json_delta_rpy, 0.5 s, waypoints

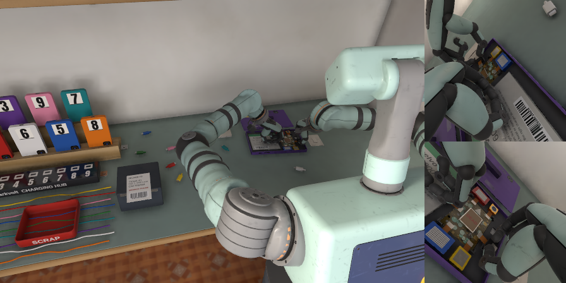R 555 -129 13, 0 0 -100, 99 -13 0, 2, tips 16 29 92, 15 50 92, 5 37 53. L 575 -29 2, 0 -1 -100, 13 99 -1, 0, tips 15 -34 87, 16 -46 87, 5 -37 61. Base. Camera -176 375 683, 75 -18 -63, -23 -97 1

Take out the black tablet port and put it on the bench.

{"right": {"position": {"x": 0.4, "y": -1.9, "z": 5.0}, "rotation": {"roll": -0.2, "pitch": 0.0, "yaw": -0.3}, "grip": 0.00, "thumb": {"thumb_x": 2.0, "thumb_y": 21.0, "thumb_z": -16.6}, "index": {"index_x": 4.0, "index_y": -17.4, "index_z": -12.5}, "middle": {"middle_x": 0.0, "middle_y": 0.0, "middle_z": -0.1}}, "left": {"position": {"x": 0.6, "y": 2.0, "z": -12.6}, "rotation": {"roll": 1.1, "pitch": 0.2, "yaw": -0.1}, "grip": 0.01, "thumb": {"thumb_x": -0.1, "thumb_y": 5.1, "thumb_z": 3.8}, "index": {"index_x": -1.1, "index_y": -4.5, "index_z": 5.0}, "middle": {"middle_x": 0.0, "middle_y": -0.1, "middle_z": -0.3}}, "base": {"forward": 0.0, "left": 0.2, "turn_left": 0.0}}
